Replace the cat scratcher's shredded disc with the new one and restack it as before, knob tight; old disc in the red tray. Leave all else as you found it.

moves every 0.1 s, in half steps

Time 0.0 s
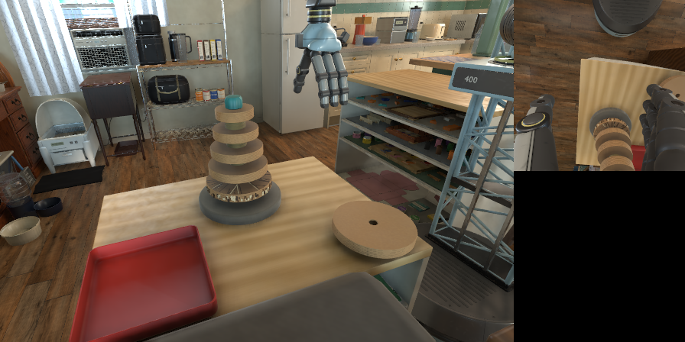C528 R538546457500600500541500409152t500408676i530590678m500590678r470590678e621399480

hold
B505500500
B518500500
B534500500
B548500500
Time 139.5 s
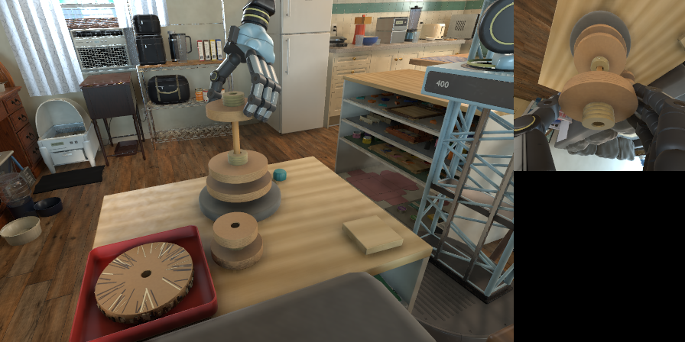C528 R485542414473590466579500438121t500425676i530563678m500569678r470564678e583412488

R500514500
R500530500
R500542500
R500544500
R502552501
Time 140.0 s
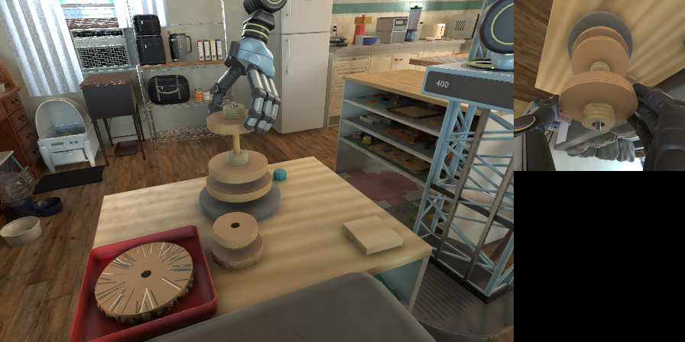C528 R485551414473590465579500438121t500425676i530563678m500569678r470564678e579415488

R502564501
R500570500
R499564502
R500548500
R500530500
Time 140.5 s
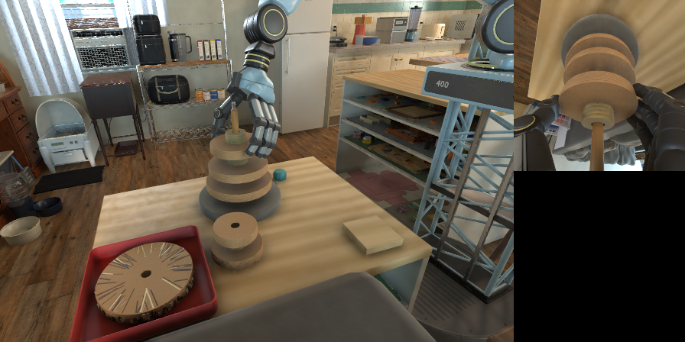C528 R485566414473590465579500438121t500425676i530563678m500569678r470564678e571422487

R500514500
R500506500
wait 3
R502500501t500511502i500495501m500492501r500494501
Rt500504501i500498500m500497500r500498500
Rt500499500i500501500m500501500r500501500
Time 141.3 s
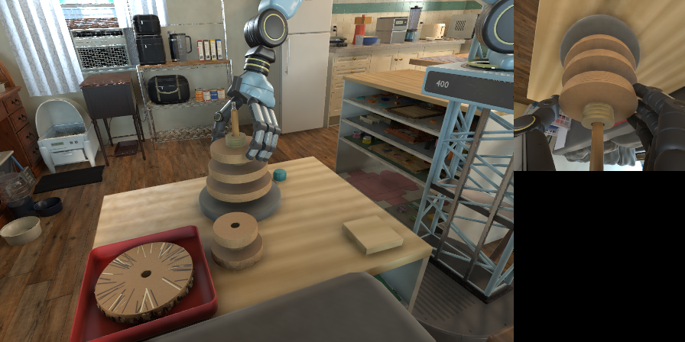C528 R485568414473590466579500438122t500424676i530564678m500570678r470565678e570423486

R500500500
Ri500501500m500501500r500501500
Rt500499500i500501500m500501500r500501500
Rt500498500i500503500m500503500r500503500
R500496500t500495500i500509500m500506500r500509500
R501474496503500497500t500493500i500515500m500509500r500513500
R501448490507500496500t500493500i500514500m500510500r500513500
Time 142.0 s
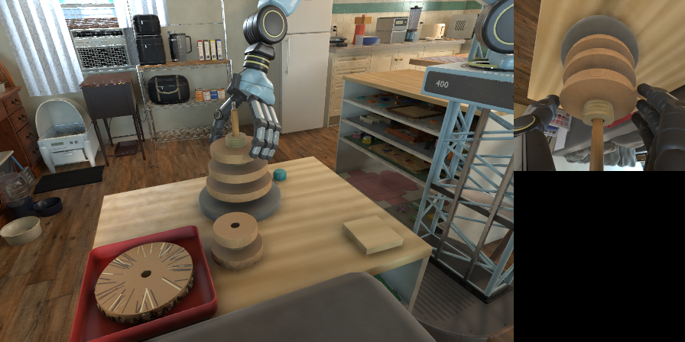C528 R485564414474591467579500438138t500417675i530577678m500579678r470577678e571422486

R498426470510500493500t500491500i500511500m500510500r500511500
R498426449514500489500i500509500m500507501r500509500
R500448421516500488500t500497501
R502472401516500488500
R501498388516500488500m500499500
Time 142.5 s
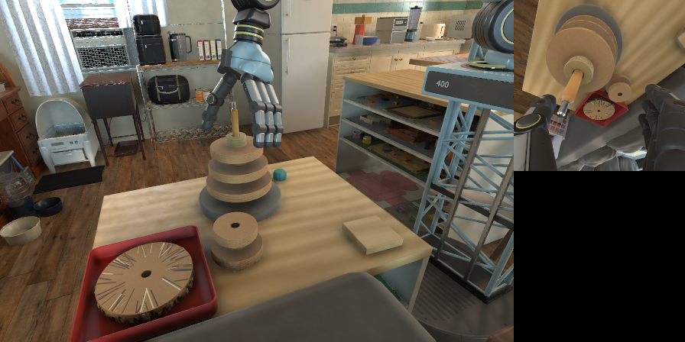C528 R486552397482596478579500438152t500410676i530588678m500588678r470588678e573415469

R500514385514500489500
R500532385514500489500
R501546388514500489500
R500568400515500490500
R499590418516500488500
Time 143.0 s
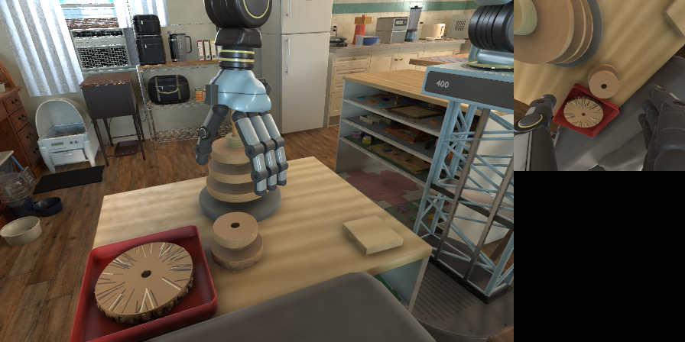C528 R486563370492599490579500438152t500410676i530588678m500587678r470588678e562425444

R500606444515500490500
R498610470513500491500
R499594489510498493500
R501570498508500494500
R500544500
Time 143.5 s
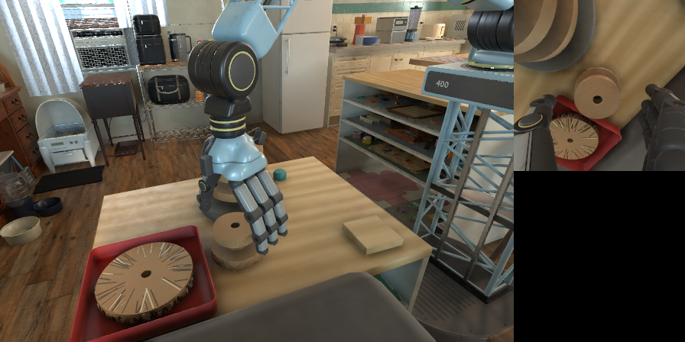C528 R486586364500600500579500438152t500411676i530588678m500587678r470588678e551443429

R502520499502500501500
R500506500
hold
hold
hold
R497518503t500501500i500498500m500499500r500498500
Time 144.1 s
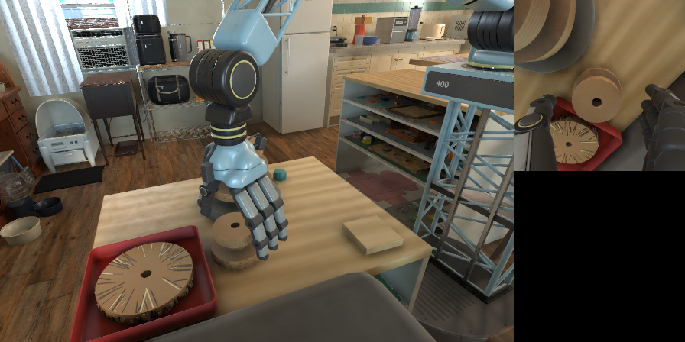C528 R486588364500600500579501439152t500411676i530588678m500587678r470588678e550445427

R494540505t500504500i500495500m500495500r500495500
R496558505t500508500i500492500m500492500r500492500
R498554501t500510500i500490500m500490500r500490500
R500544500t500501500i500500501m500501500r500500501
R498530499t500504501i500499500m500499500r500499500
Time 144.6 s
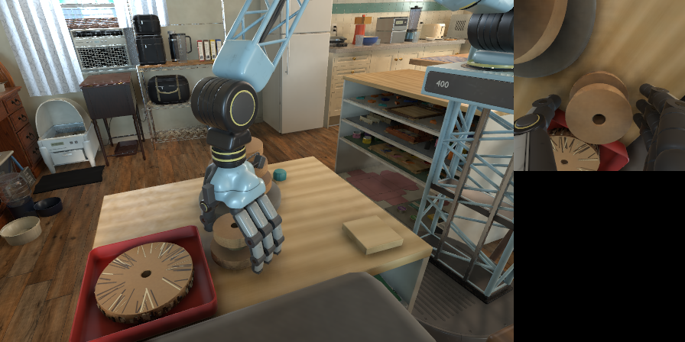C528 R485600365500600500579500439135t500419677i530578679m500578679r470578679e546453426

R500518500t500498499i500498499m500498499r500498499
Rt500502499i500497499m500496500r500497499
Rt500503499i500497500m500497500r500498500
Rt500503500i500499500
R500500500t500507502i500496501m500496501r500496501
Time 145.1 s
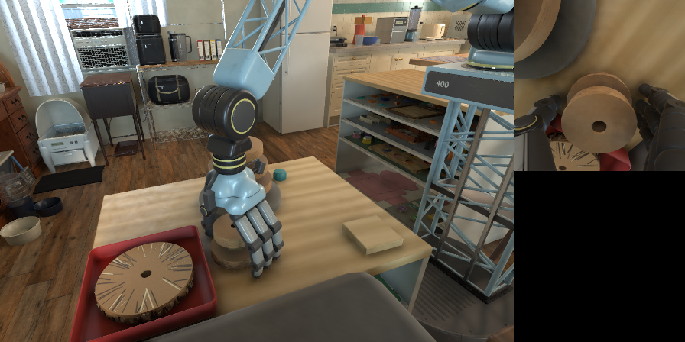C528 R485602365500600500579500439131t500421676i530576678m500576678r470576679e546454425

Rt500501500i500499500m500499500r500499500
Rt500502500i500499500m500499500r500499500
Rt500504500i500498500m500497500r500498500
Rt500510501i500495501m500495501r500495501
Rt500511501i500494501m500494501r500494501
Rt500509501i500494501m500494501r500494501
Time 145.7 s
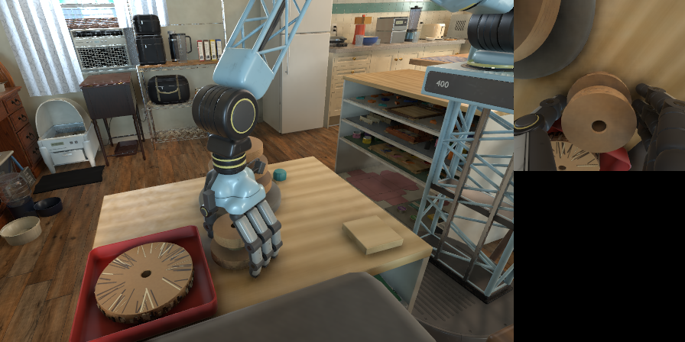C528 R485602365500600500579500439115t500432678i530570679m500570679r470571679e546454425

Rt500507500i500495500m500495500r500495500
Rt500505500i500496500m500496500r500496500
R500486500t500505500i500496500m500496500r500496500
R500458500t500506500i500495500m500495500r500495500
R500424500t500506500i500495500m500495500r500495500
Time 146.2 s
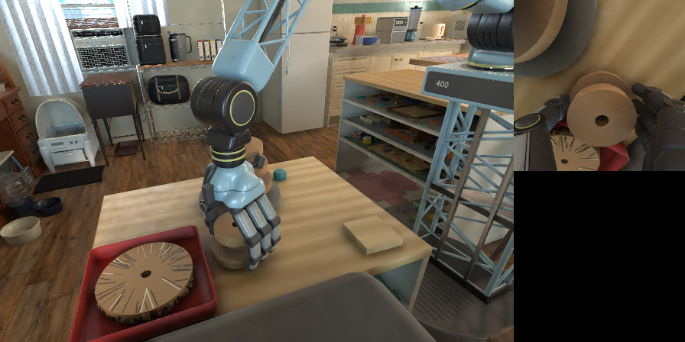C528 R485597365500600500579501439105t500437678i530564679m500566679r470565679e547452426

R500398500t500506500i500495500m500494500r500495500
R500384500t500507499i500496499m500493499r500496499
R500382500t500507499i500496499m500492499r500496499e530440527
R501382502t500508499i500496500m500490500r500496500e531442528
R500382508t500509499i500495500m500488500r500496500
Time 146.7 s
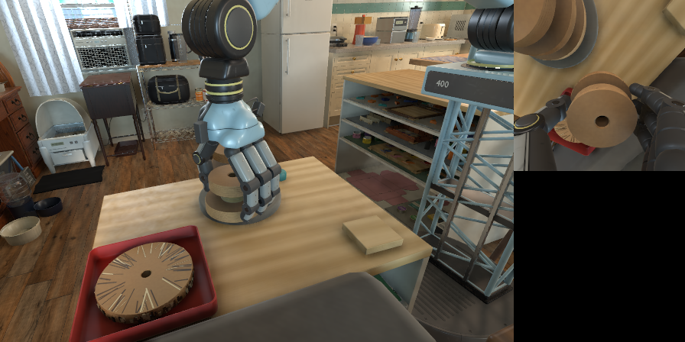C528 R485568365499600500579501439102t500439677i530559678m500565678r470559679e555436432

R500386521t500510500i500495500m500487501r500495500
R500390537i500495500
R498400558t500511500i500495500
R497410574
R498424587
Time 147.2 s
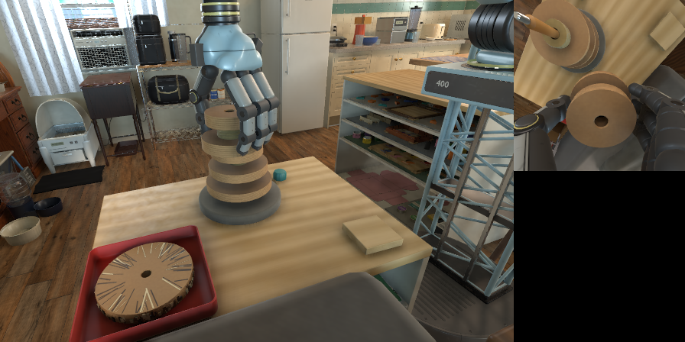C528 R485542378499600500579501439102t500439676i530558678m500564678r470557678e565421441

R499434598
R497442603501500498500
R498448606
R499460604
R498474599
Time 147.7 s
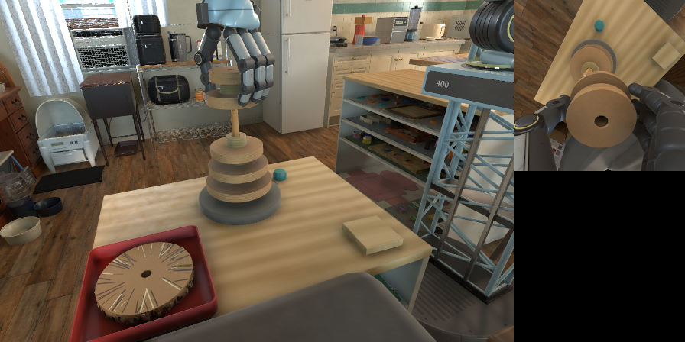C528 R484530404499600500579500439102t500439676i530558678m500564678r470557678e574412456

R498496579
R498520551
R500528523
R502520509
R501506502500500500500
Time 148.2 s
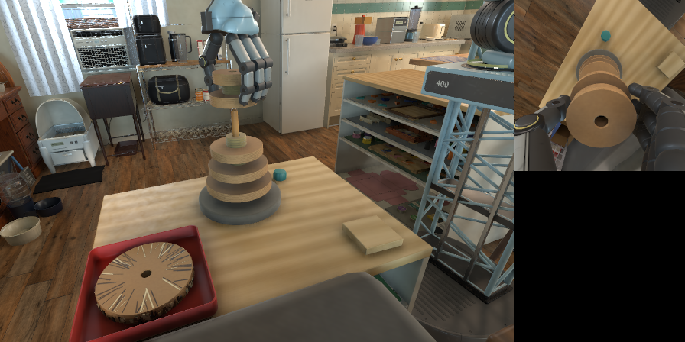C528 R484533413500600500579500439102t500439676i530558678m500564678r470557678e576411461

hold
hold
R498498501
R495496503
R493500502
R496506501
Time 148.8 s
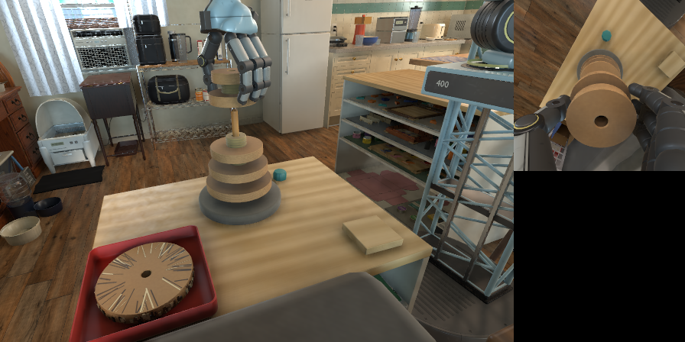C528 R483533414500600500579500439102t500439676i530558678m500564678r470557678e575411461

R500510500
R502510501
R502510501
R500510500
R500510500
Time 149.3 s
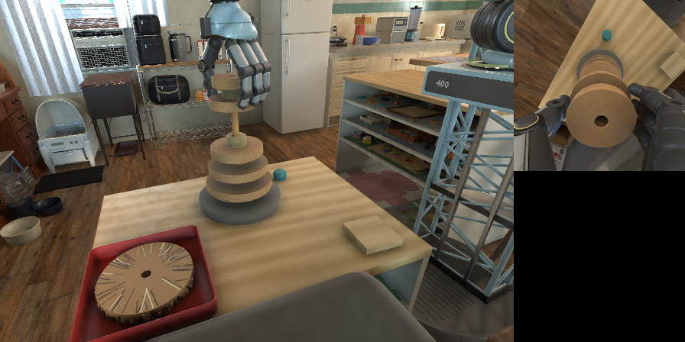C528 R483536414500600500579500439102t500439676i530558678m500564678r470557678e574412461

R500510500
R500510500
R500510500
R500510500
R500510500
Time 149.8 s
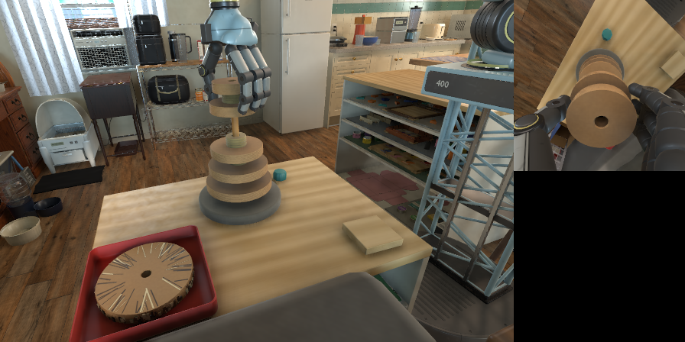C528 R483538414500600500579500439101t500439676i530558678m500564678r470557678e573413461

R499512502
R498508501
hold
hold
R498514499
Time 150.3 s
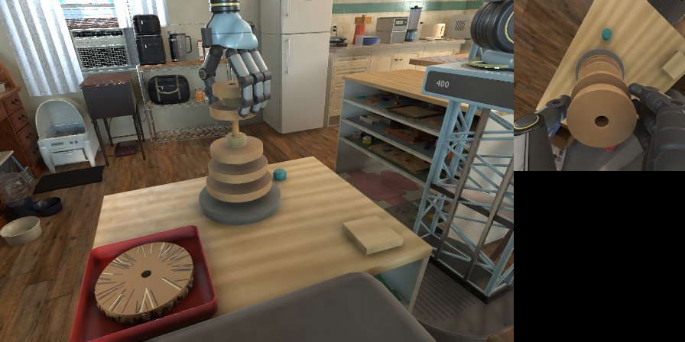C528 R483540414500600500579500439101t500439676i530558678m500564678r470557678e573414461

R500528500
R500538500
R500536500
R500534500
R500536500
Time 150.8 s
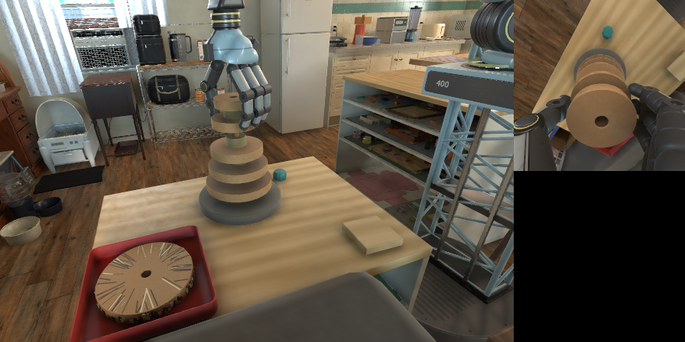C528 R483548414500600500579500439101t500439676i530558678m500564678r470557678e569417461

R500532500
R500524500
R500512500
hold
hold
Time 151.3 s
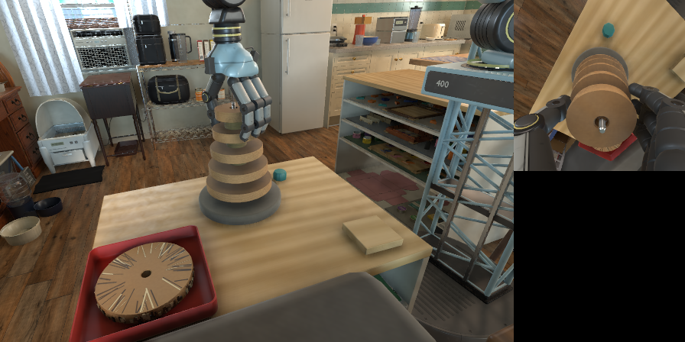C528 R483553414500600500579500439101t500439676i530558678m500564678r470557678e567419461

R500502500i500496500m500488500r500498500
Rt500505502i500504500m500493502r500508500
Rt500490504i500521500m500502503r500525500
Rt500480503i500548491m500517502r500547492
R500502500t500473499i500551486m500520500r500555481
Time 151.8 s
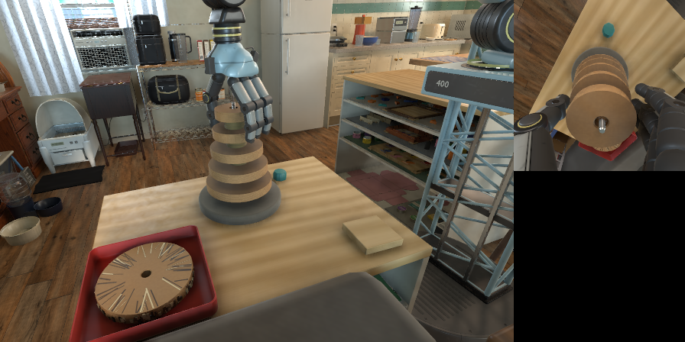C528 R483553414500600500579500439115t500431680i530579678m500569681r470582678e567419461

Rt500479497i500541483r500534485
Rt500486497i500524485m500512498r500518489
Rt500492498i500513490r500511491
Rm500505499
R501498502t500500499m500499500
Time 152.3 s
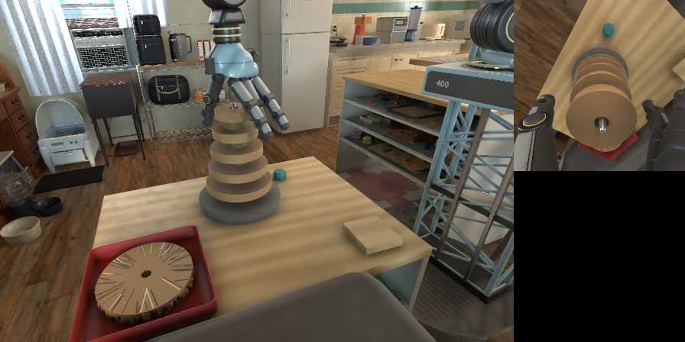C528 R483553413500600500579500439152t500408676i530624658m500590678r470623658e567419461

R510488509500496500500t500505500m500494500
R519484520500494500500t500508500m500491500
R539498536500492500500t500509499m500490499
R558526552500492500500t500510499m500490499
R570554568500492500500t500509499m500490499
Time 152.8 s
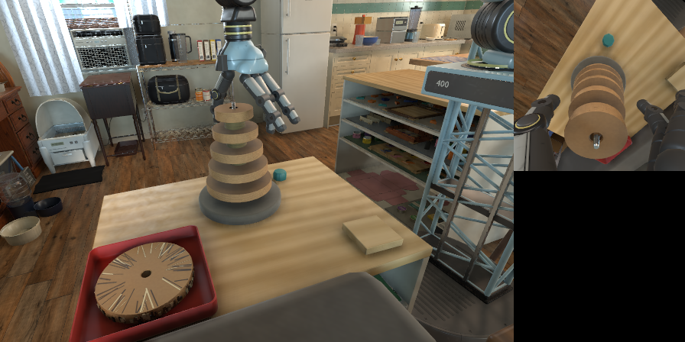C528 R490554420500600500582500443135t500419676i530624657m500577678r470625656e572415465

R576568574500492500500t500507500m500490500
R578580575501492498500t500506500m500490500
R576586570501492498500t500507499m500489500
R564592558500490500500t500507499m500488500
R549594546500490500500t500508499m500488500
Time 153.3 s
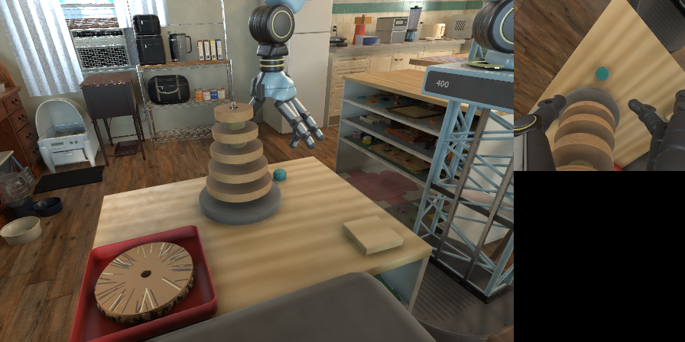C528 R508574438500600500586501449108t500429676i530624657m500561678r470625656e574415473

R532580526500492500500t500508500m500488500
R515560513501494498500t500509500m500489500
R505532504t500509500m500495500
R499514502t500510500m500495500
Rt500510500
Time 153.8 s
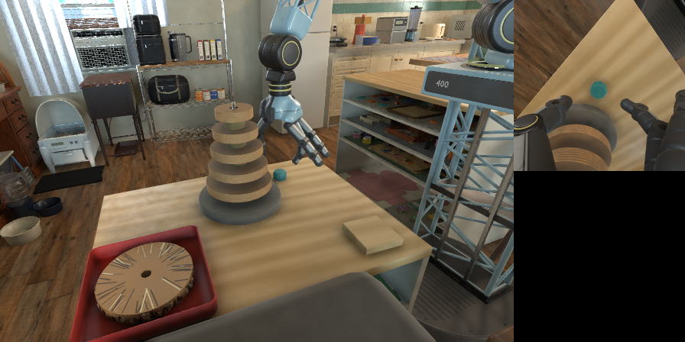C528 R513587442500600500588500453084t500441676i530624657m500548678r470625656e568421473

Rt500510500m500497500
R500498500t500504500
Rt500502500i500499501m500494500r500499502
Rt500501500i500501500m500499500r500500501
R500510500t500505500m500497500
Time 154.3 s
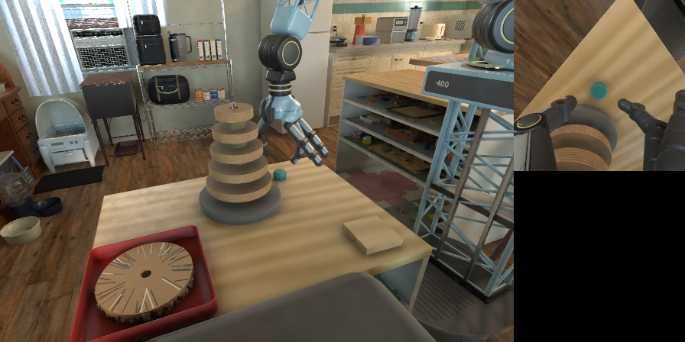C528 R513587442500600500588500453071t500448676i530625657m500543678r470625657e568421473

R500530500t500508500m500495500
R499548502t500511500m500495500
R499554502t500505500m500496500
R500548500t500505500m500498500
R499538502t500502500i500500499m500496500
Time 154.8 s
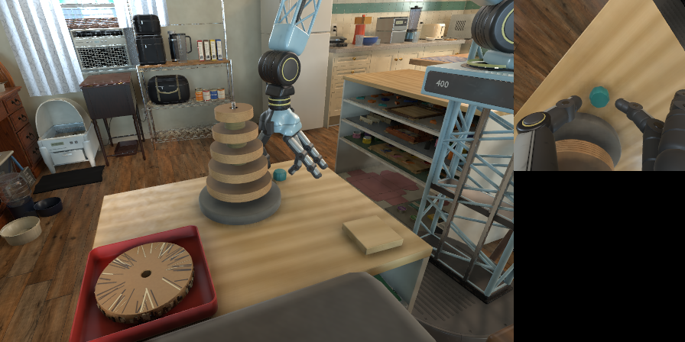C528 R513597442501600500588500453058t500457676i530624658m500538678r470624657e562427472

R499524502t500506499i500498502m500490498r500495504
R500512500t500502500i500501499m500499500r500501500
Ri500505496m500503500
Ri500504496m500505501
Ri500502498
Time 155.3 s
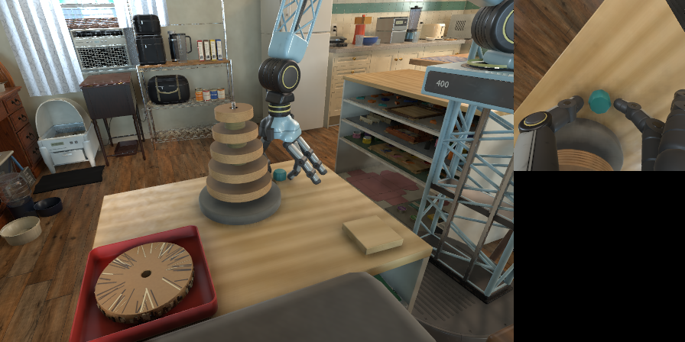C528 R512601442500600500588500453053t500460676i530624658m500537678r470624657e560430471

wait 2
Rt500503500m500497500
Rt500507500m500493500
Rt500510500m500490500
Rt500512500m500489500
Rt500505500m500498500
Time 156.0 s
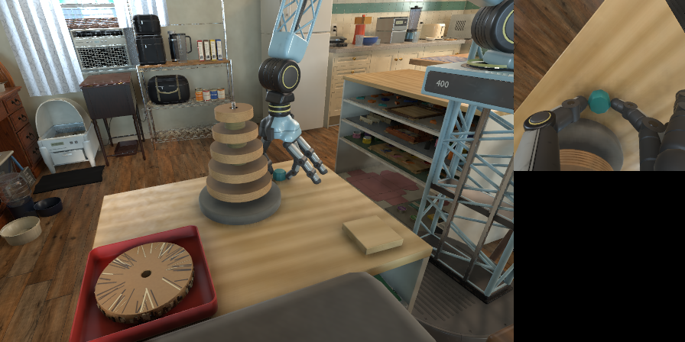C528 R513601442500600500588500453037t500468676i530625657m500529678r470624657e560429471

Rt500507498i500497502m500488496r500498502
Rt500516494i500493506m500472489r500494505
Rt500526490i500493506m500459481r500493506
R500484500500498500500t500526490i500492506r500492506
R500458500500492500500t500527489i500492506m500460481r500492506
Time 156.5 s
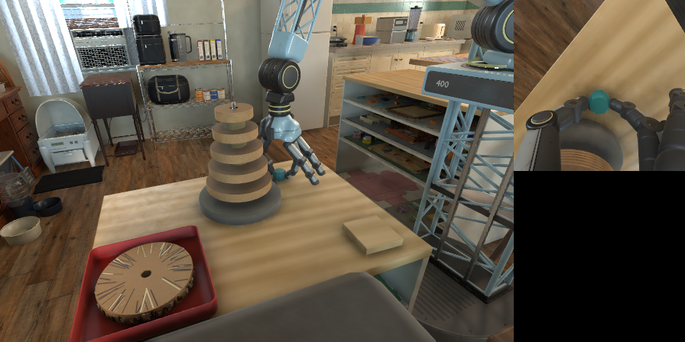C528 R512600442500600500589500454032t500471675i530617663m500526677r470618662e560429471

R500422500499484502500i500492506r500492506
R500392500499476502500i500492505r500492505
R502372501500472500500t500526490i500492505r500492505
R500366500499470498500i500492505r500492505
R500364500499470498500i500492505r500492505
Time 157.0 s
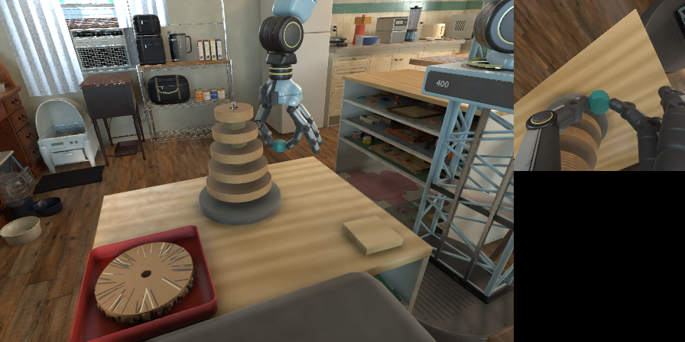C528 R513574442499600500596501472032t500471675i530605671m500526677r470606670e576414478

R499362502499470498500i500493504r500492505
R495362494500468500500r500493504
R487366482500464500500
R470378460501462498500
R452398436499462498500
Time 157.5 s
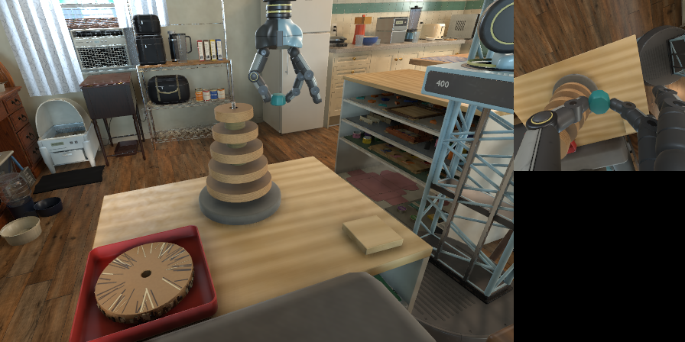C528 R510540439499600500600501501032t500471675i530599675m500526677r470597676e594402481

R434426412499462498500i500498500
R421454398498466499500
R421478394500470500500i500498501
R423496399500474500500
R439508416499474502500
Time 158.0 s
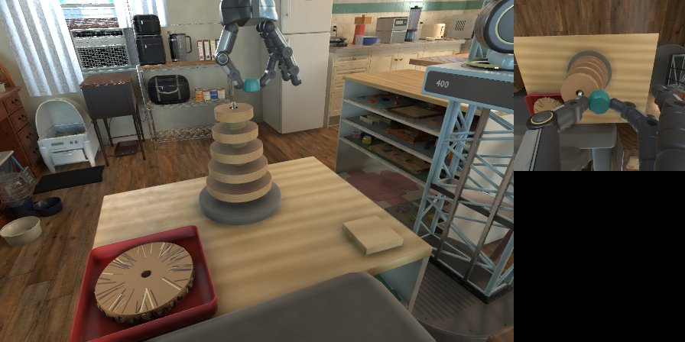C528 R493529415501600500596499529032t500471675i530596676m500526677r470597676e579411475

R458518442499476502500
R478518469499482502500
R491512489499490502500
R497504497
hold
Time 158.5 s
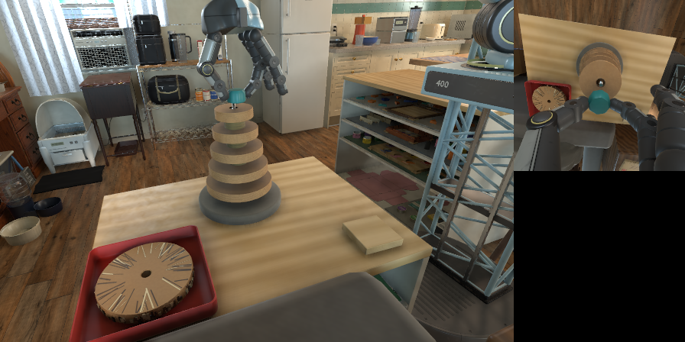C528 R486532407500600500591500542032t500471675i530596676m500526677r470597676e571417472

hold
hold
R498500499498508499500
R496500499498514499500
R494500498500522500500
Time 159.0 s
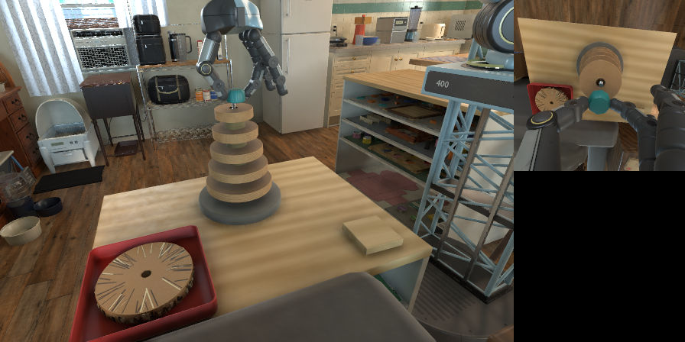C528 R486532407500600499593500536032t500471675i530596676m500526677r470597676e571417471

R494500498500524500500
R497500497500522500500
R496500499500516500500
R498500499500510500500
hold
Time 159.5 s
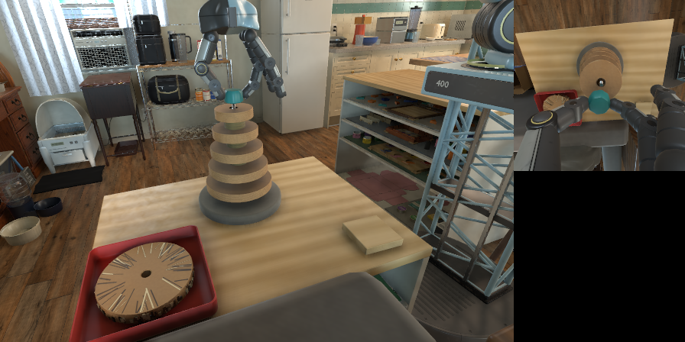C528 R485532406500600500598500521032t500471675i530596676m500526677r470597676e571416469

hold
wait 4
R499500502
R498500506e498504508
R499500510e499504510
R499500512
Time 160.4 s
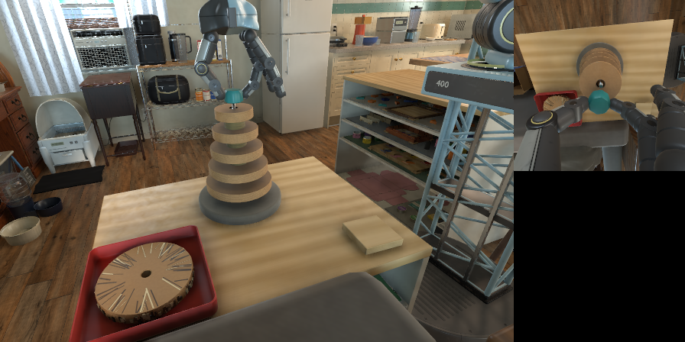C528 R485532408500600499598500521032t500471675i530596676m500526677r470597676e571417470

R499498512
R499498512
R498500514
R498500514
R499500512
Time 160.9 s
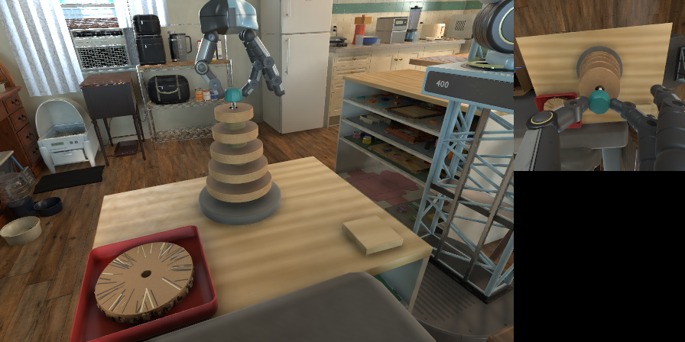C528 R484532411500600499598500521032t500471675i530596676m500526677r470597676e572417472

R499500512
R499502510
R499504510
R500506506
R499508504
